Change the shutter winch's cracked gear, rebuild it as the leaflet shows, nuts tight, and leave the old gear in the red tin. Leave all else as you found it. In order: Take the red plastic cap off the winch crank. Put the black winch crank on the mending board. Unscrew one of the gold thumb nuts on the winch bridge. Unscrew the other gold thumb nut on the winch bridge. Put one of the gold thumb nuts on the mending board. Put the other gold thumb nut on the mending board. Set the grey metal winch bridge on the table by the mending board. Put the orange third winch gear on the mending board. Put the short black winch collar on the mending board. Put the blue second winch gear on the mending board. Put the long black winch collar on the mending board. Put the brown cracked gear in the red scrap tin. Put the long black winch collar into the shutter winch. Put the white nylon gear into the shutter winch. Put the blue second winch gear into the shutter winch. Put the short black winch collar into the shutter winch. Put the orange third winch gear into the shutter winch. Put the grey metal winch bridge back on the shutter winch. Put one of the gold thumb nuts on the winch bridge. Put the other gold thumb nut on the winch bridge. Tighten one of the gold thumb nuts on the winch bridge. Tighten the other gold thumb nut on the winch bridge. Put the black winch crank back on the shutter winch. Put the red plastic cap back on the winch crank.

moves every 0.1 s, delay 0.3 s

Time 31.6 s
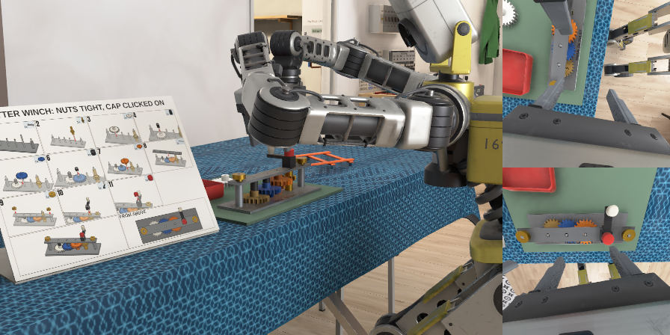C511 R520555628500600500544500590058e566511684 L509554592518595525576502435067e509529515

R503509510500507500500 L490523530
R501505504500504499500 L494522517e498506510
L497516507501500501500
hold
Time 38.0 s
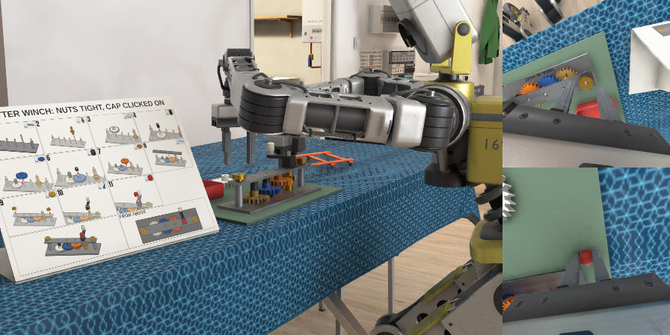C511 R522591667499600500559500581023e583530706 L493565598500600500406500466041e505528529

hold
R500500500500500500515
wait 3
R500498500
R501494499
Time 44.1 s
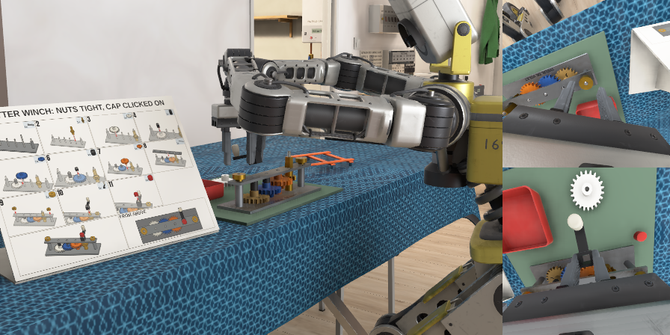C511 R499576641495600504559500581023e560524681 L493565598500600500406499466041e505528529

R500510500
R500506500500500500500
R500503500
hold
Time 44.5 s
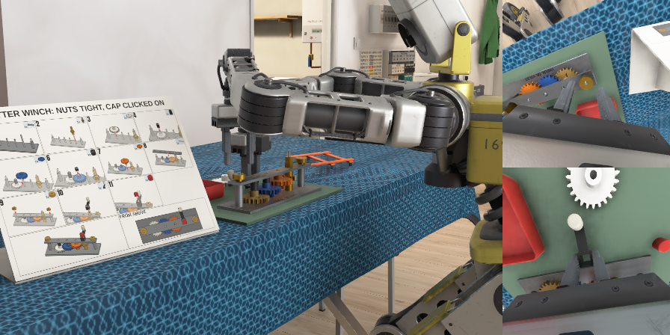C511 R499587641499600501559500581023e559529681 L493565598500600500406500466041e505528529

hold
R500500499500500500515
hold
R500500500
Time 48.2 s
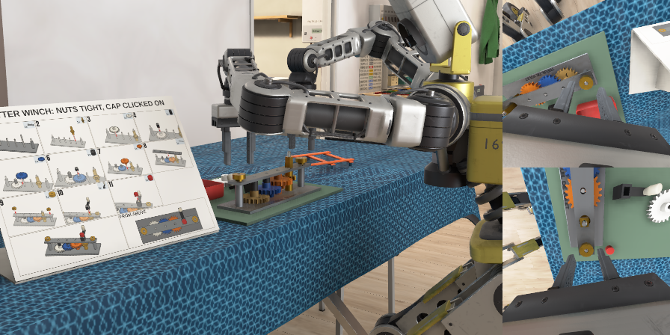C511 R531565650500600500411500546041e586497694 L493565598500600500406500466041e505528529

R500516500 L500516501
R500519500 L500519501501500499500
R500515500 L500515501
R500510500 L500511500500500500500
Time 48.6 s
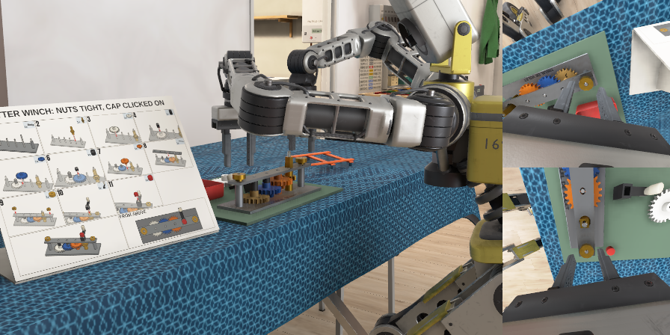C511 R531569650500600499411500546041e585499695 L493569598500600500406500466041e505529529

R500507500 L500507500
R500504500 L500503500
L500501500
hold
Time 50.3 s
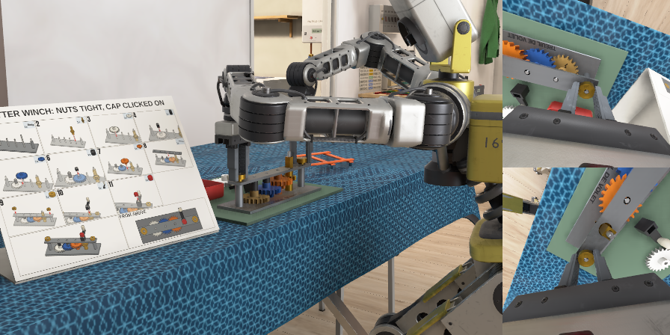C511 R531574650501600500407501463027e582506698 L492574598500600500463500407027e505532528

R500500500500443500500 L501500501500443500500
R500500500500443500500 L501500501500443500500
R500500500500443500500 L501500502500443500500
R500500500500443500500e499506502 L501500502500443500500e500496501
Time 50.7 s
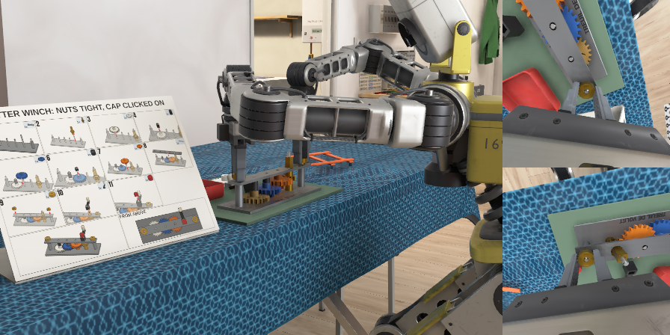C511 R531574650500600501465501406027e582510699 L492574598500600500545500410027e505531528

R500500500500443500500 L501500502500443500500
R500500500500443500500 L500500502501443500500
R500500500500443500500 L500500502501443500500e500498501
R500500500500443500500 L500500502500443500500
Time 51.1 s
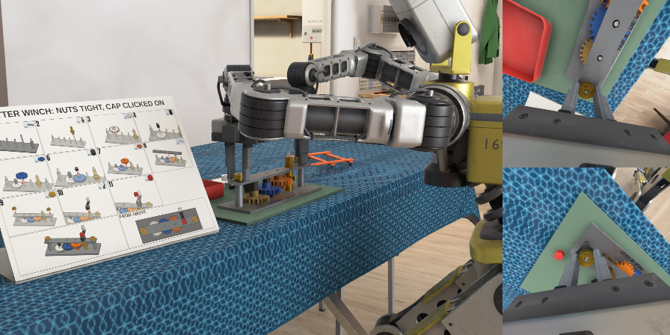C511 R531574650500600501546501411027e581513700 L493574598500600499596500473027e505530528

R500500500500443500500 L499500502500443500500
R500500500500443500500e499504501 L499499502501443501500e501496501
R500500500500443500500 L499499502501443501500
R500500500500443500500 L499499502500443501500
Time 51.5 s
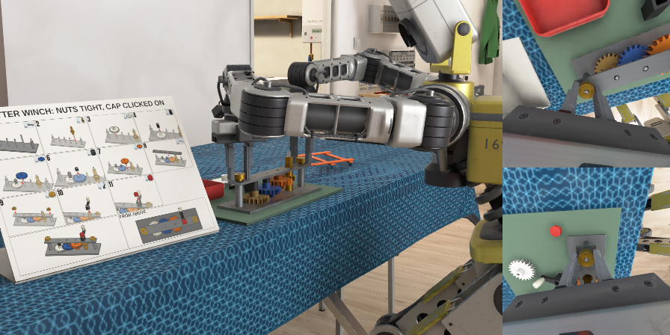C511 R531574650499600500597501475027e581517702 L493574598500600499584500553027e505529528

R500500500500443500500 L499499502500443501500e501496499
R500500500500443500500e499504500 L498499502500443501500
R500500500500443500500 L498499501500443501500
R500500500500443500500 L498499501500443501500
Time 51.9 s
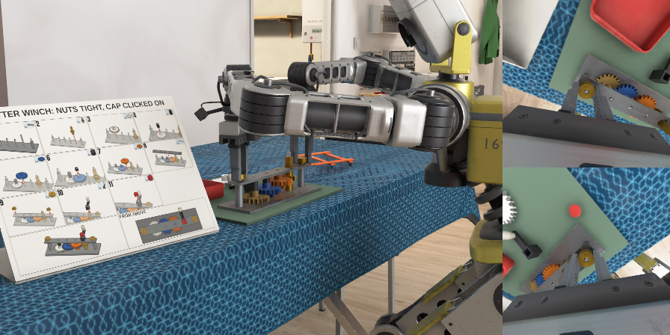C511 R531574650499600500583501555027e581520702 L493574598501600499517500599027e506528528

R500500500500443500500 L498499501500443501500
R500500500500443500500 L498499501500443501500e501494499
R500499500500443500500 L499499500500442501500
R500499500500443500500e499503500 L499499500500442501500
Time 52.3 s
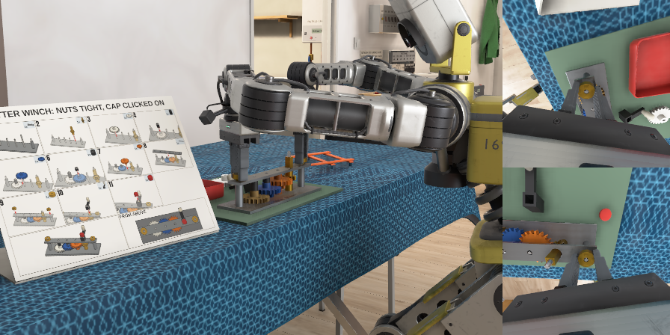C511 R531574650500600499515501599027e580522702 L493574598501600500439500579027e506527528

R500500500500455500500 L499499500500455500500
R500500500500478500500 L499499500500478500500
R500500500500494500500
hold
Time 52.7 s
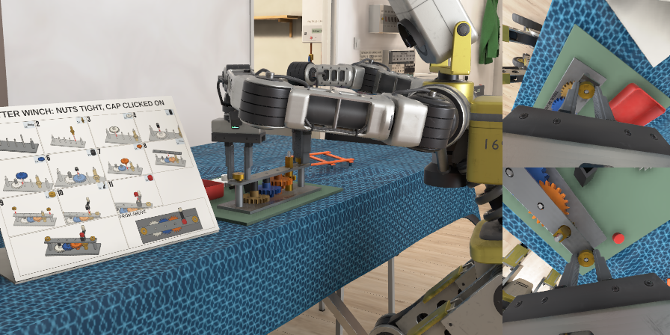C511 R531574650500600499442501581027e580524702 L493574598501600501401500513027e506525528

hold
R500500500500523500514 L500499500500523500514
R500500500500547500500 L500499500500546500500
R500500500500557500500e502493500 L500500500500556500500e500501501
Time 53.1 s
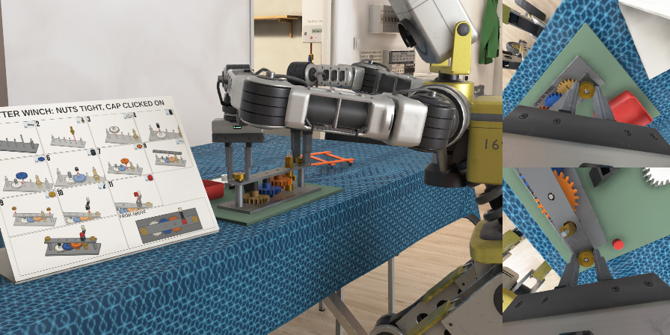C511 R531574650500600499437501578027e580524702 L493574598501600501400500508027e506525528

R500500500500557500500 L500501500500557500500
R500500500500557500500 L500500500500557501500
R500500500500557500500 L500500500500557501500
R500500500500557500500e501492499 L500500500500557500500
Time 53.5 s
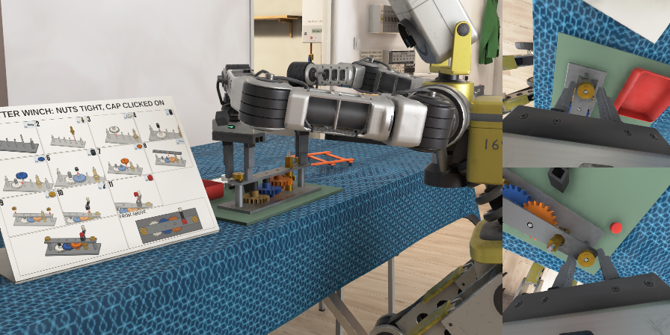C511 R531574650500600499507501600041e580522702 L493574598501600500432500573041e506526528

R500500500500557500500 L500500500499557500500
R500499500500556500500 L500500500499557500500e500500500
R501500500500556500500 L500501500500557500500
R500500500500557500500 L500500500500557500500
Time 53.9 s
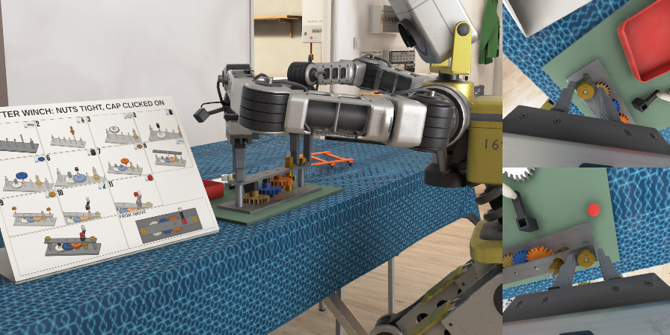C511 R530574650499600500579501561041e581519702 L492574598500600500509500600041e506528528

R500500500500557500500e501491498 L500500499500557500500
R500500500500557500500 L500500500500557500500
R500500500500557500500 L500500500500557500500e500501500
R500500500500557500500 L500500500500557500500
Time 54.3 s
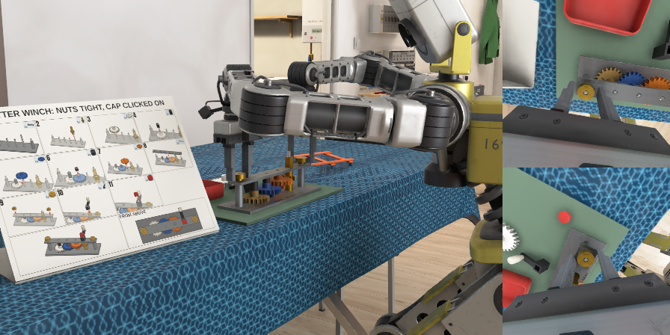C511 R531574650500600500599500483041e581517701 L492574598500600500580500560041e505529528

R500499500500557500500 L500500500500557500500
R500500500500557500500e501490497 L500500500500557500500e500501500
R500501500500557500500 L500500500500557500500
R500500500500557500500 L500499500500557501500
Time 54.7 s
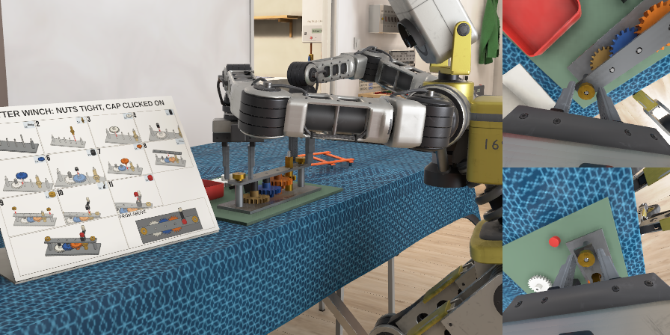C511 R531573650500600500553500415041e581514701 L493574598500600500598500481041e505530528

R500500500500557500500 L500500500500557501500
R500499500500557500500e502489496 L500500500500557500500e500500500
R500499500500557500500 L500501500500557500500
R500500500500557500500 L500500500500557500500
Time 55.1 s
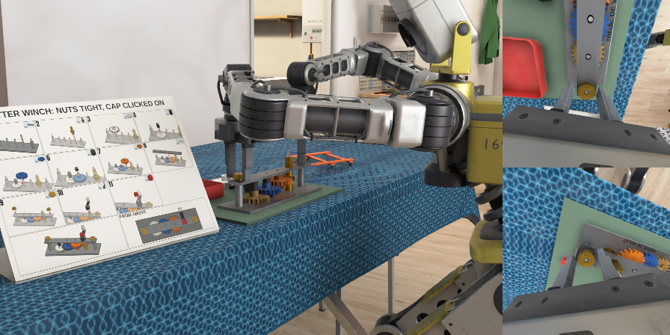C511 R531574650500600500473500404041e582510700 L492574598499600500551500414041e505531528

R500501500500557500500 L500500500500557500500
R500500500500557500500 L500500501500557500500e500500500
R500499500500557500500 L500500500500557500500
R500500500500557500500e502486493 L500500500500557500500
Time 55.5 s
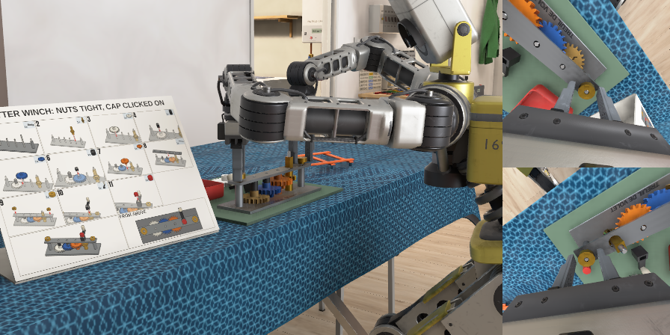C511 R531574650500600500410500456041e583506698 L492574598500600500471500404041e505532528

R500500500500549499460 L500500500500549500460
R500500500500510500500 L500500500500510500500
R500500500500468500500 L500500500500468500500e500498500
R500500500500447500500 L500500500500447500500
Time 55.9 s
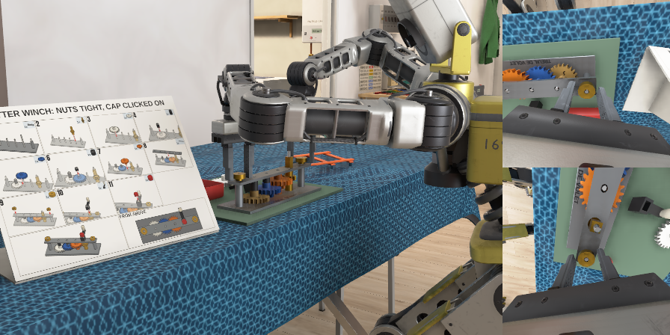C511 R531574650500600500406500534039e584501696 L492574598500600500411500454032e505532529

R500500500500443500500 L500500500500444500500
R500500500500443500500 L500500500500443500500e500498501
R500500500500443500500 L501500501500443500500
R500500500500443500500 L501500501500443500500
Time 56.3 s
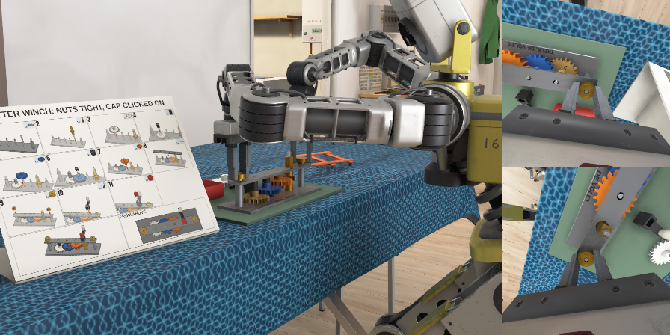C511 R531574650500600500404500473027e583505698 L492574598500600500454500411027e505532528

R500500500500443500500 L501500501500443500500e500497501
R500500500500443500500 L501500501500443500500
R500500500500443500500e499505501 L501500501500443500500
R500500500500443500500 L501500502500443500500e500497502
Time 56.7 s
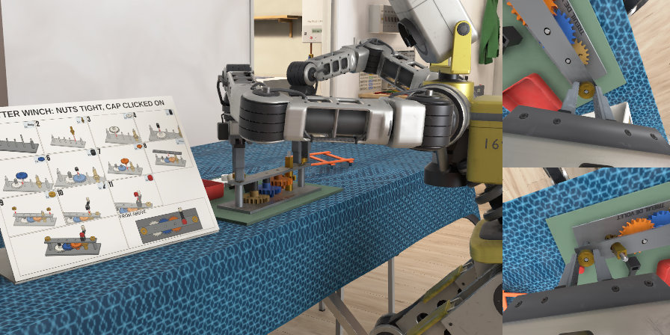C511 R531573650500600500455500410027e582510699 L492574598500600500535500406027e505531528

R500500500500443500500 L500500502500443500500
R500500500500443500500 L500500502501443500500
R500500500500443500500 L500500502501443500500e500497501
R500500500500443500500 L500500502501443500500
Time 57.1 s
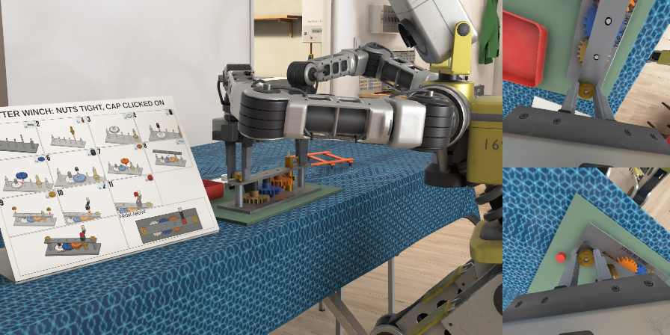C511 R531573650500600500537500407027e582513700 L492574598500600499593500463027e505530528

R500500500500443500500 L500500502501443500500
R500500500500443500500 L499500502501443500500e500497501
R500500500500443500500 L499500502500443501500
R500500500500443500500e500504501 L499500502500443501500
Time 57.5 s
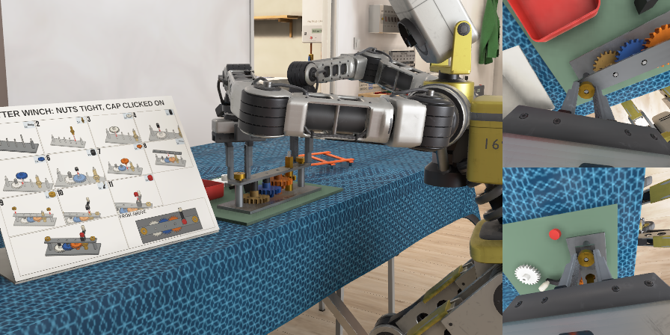C511 R531573650500600500594500465027e581517701 L493574598500600499590500544027e505529528

R500500500500443500500 L499500502500443501500e501495499
R500500500500443500500 L499500501500443501500
R500500500500443500500 L499500501500443501500
R500500500500443500500 L499500501500443500500
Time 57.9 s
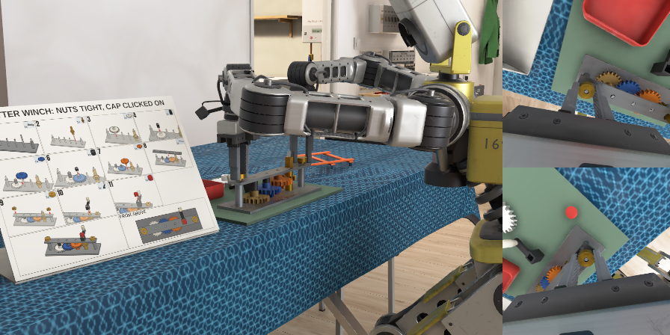C511 R531573650500600500589500546027e581519702 L493573598501600499527500596027e506528528

R500500500500443500500e500503501 L499500501500443500500
R500500500500443500500 L499500501500443500500
R500500500500443500500 L499500501500443500500e501494499
R500500500500443500500 L499500500500443500500
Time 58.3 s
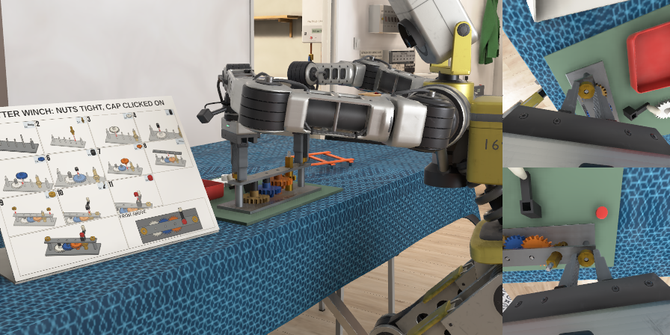C511 R531573650500600500525500597027e580522702 L493573598501600500447501585027e506527528

R500500500500447500500 L499500500500446500500
R500500500500466500500 L499500500500466500500
R500500500500487500500 L499500500500487501500
hold
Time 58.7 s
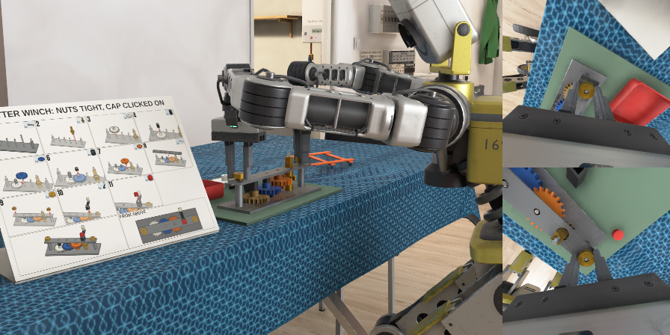C511 R531573650500600500447500585027e580524702 L493573598501600500402501519027e506525528

hold
R500500500500523500514 L500500500500523500514
R500500500500546500500e501493500 L500500500500547500500e500502501
R500500500500556500500 L500500500500557500500
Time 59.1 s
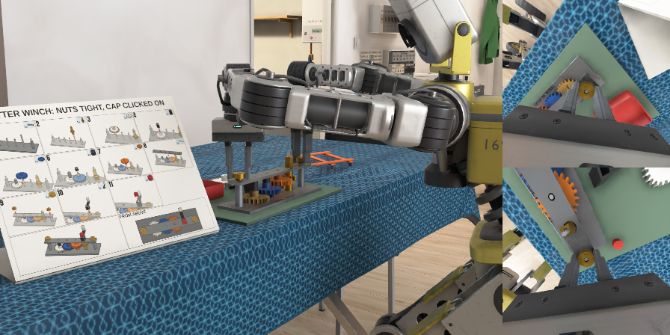C511 R531573650500600500438500578027e580525702 L493573598500600500400500508027e506525528

R500500500500557500500 L500500500500557501500
R500500500500557500500 L500500500500557501500e500501500
R500499500500557500500 L500500500500557500500
R500499500500557500500e501493499 L500500500500557500500
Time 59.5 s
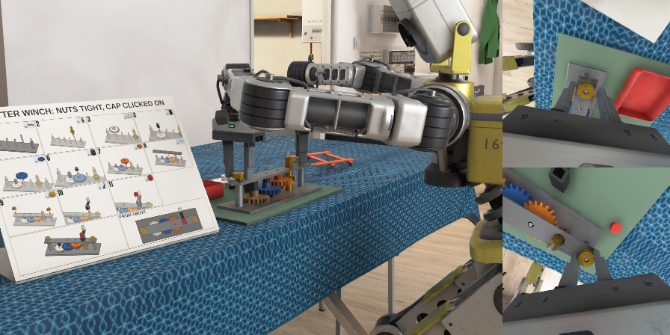C511 R531573650500600500507500600032e580522702 L492573598500600500432500573041e506527528

R500500500500557500500 L500500500500557500500
R500500500500557500500e502491499 L500500500500557500500
R500500500500557500500 L500500500499556500500
R500500500500557500500 L500500500499557500500e500499501
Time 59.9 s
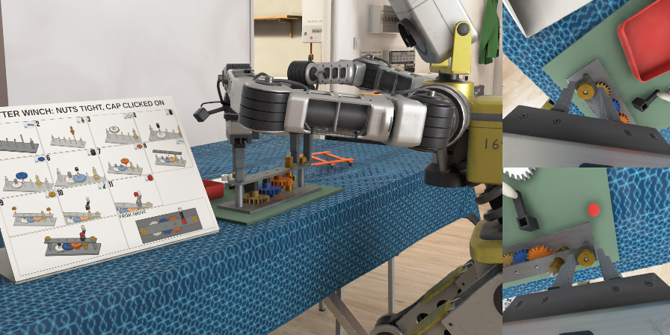C511 R531573650500600500579500562041e580520702 L493573598500600500509500600041e506528528

R500501500500557500500 L500500500500557500500
R500500500500557500500 L500500500500557500500
R500500500500557500500e501492498 L500500500500557500500
R500500500500557500500 L500500500500557500500
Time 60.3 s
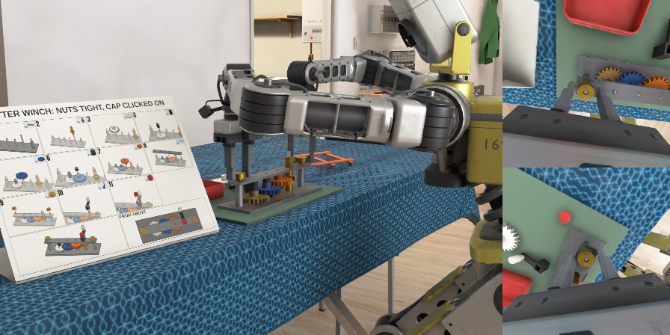C511 R531573650500600500599500483041e581517701 L493573598500600500580500560041e506528528

R500499500500557501500 L500500500500557500500
R500500500500557500500e502491498 L500500500500557500500e500500500
R500500500500557500500 L500500500500557500500
R500500500500557500500 L500500500500557500500
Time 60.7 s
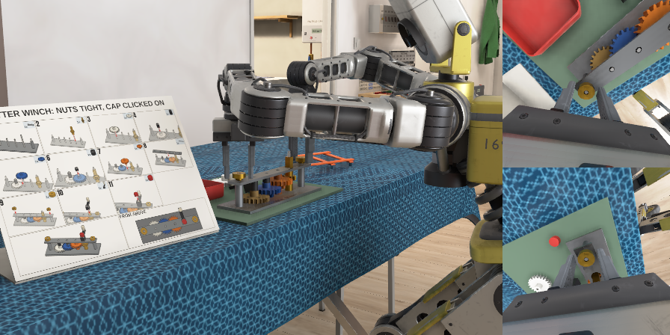C511 R531573650500600500553500415041e581514701 L492573598500600500598500481041e505530528

R500500500500557500500 L500500500500557500500
R500500500500557500500e502489496 L500500501500557500500e500500500
R500500500500557500500 L500500500500557500500
R500499500500557500500 L500500500500557500500
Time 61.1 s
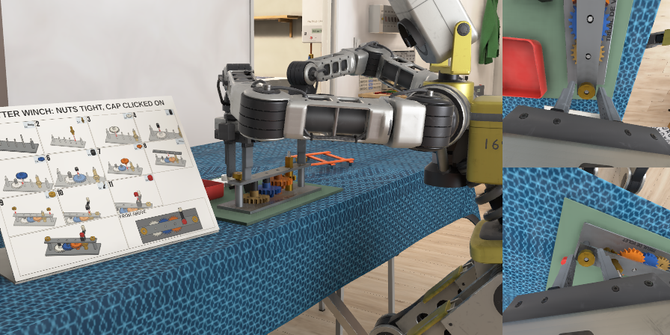C511 R531573650500600500472500404041e582510700 L492573598500600500551500414041e505531529

R500500500500557500500 L500500500500557500500
R500500500500557500500 L500500500500557500500e500499500
R501500500500557500500 L500500500500557500500
R500500500500556500500 L500500500500556500500
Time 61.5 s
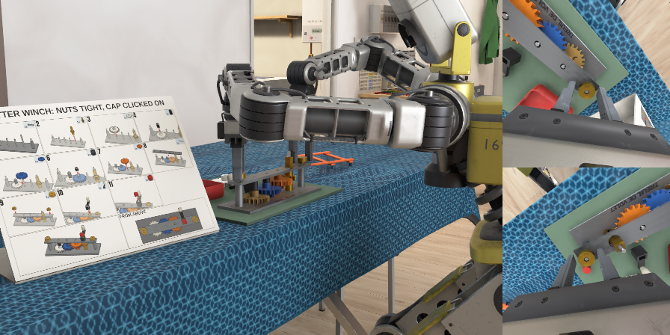C511 R531573650500600500410500456041e583506698 L492573598500600500470500404041e505532529

R500500500500549499460e502488494 L500500500500549500460
R500500500500511500500 L500500500501511500500
R500499500500469500500 L500500500501469500500
R500499500500447500500 L500500500500447500500e500497500
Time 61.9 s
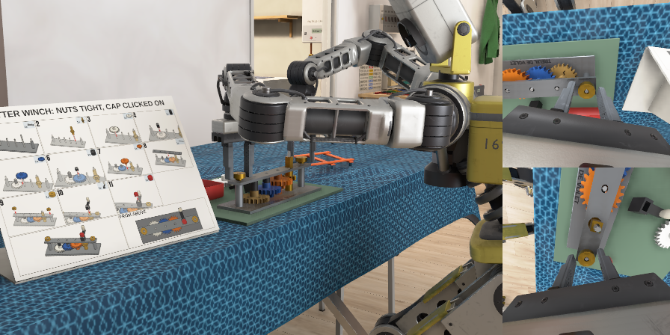C511 R531573650500600500406500533029e583502696 L492573598500600500411500454032e505532529

R500499500500443500500 L500500500500443500500
R500499500500443500500 L501500500500443500500
R500499500500443500500 L501500500500443500500e500498501
R500499500500443500500 L501500501500443500500
